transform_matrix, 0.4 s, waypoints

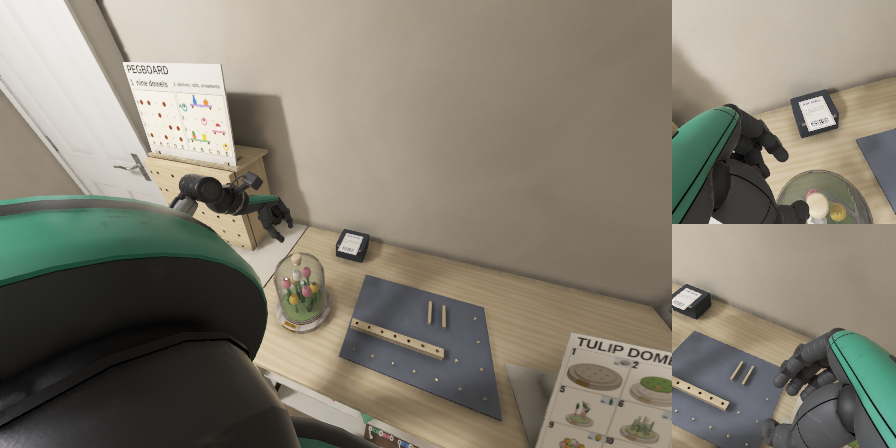R 420 -161 480, -18 38 -91, 91 42 -1, 30, tips 15 24 125, 21 69 126, 4 70 125, -12 70 122, -28 72 109. L 310 458 341, 20 -37 -91, -88 -47 -1, 25, tips 15 -19 124, 15 -75 125, 7 -44 74, -10 -40 66, -22 -39 60. Base. Head 42 38. Camera 66 58 717, 58 53 -62, 67 -74 0
right matrix: -0.379 0.907 -0.181 0.420 0.825 0.420 0.378 -0.161 0.419 -0.006 -0.908 0.480; gripper: 0.030; thumb: 0.015 0.024 0.125; index: 0.021 0.069 0.126; middle: 0.004 0.070 0.125; ring: -0.012 0.070 0.122; little: -0.028 0.072 0.109
left matrix: 0.419 -0.885 0.202 0.310 -0.804 -0.466 -0.371 0.458 0.422 -0.007 -0.906 0.341; gripper: 0.025; thumb: 0.015 -0.019 0.124; index: 0.015 -0.075 0.125; middle: 0.007 -0.044 0.074; ring: -0.010 -0.040 0.066; little: -0.022 -0.039 0.060
base: 0.000 0.000 0.000
head: 0.733 0.665

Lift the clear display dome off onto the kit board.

right middle: 0.004 0.069 0.125
left matrix: 0.309 -0.939 0.149 0.313 -0.852 -0.343 -0.395 0.459 0.422 -0.005 -0.906 0.301; little: -0.021 -0.039 0.060
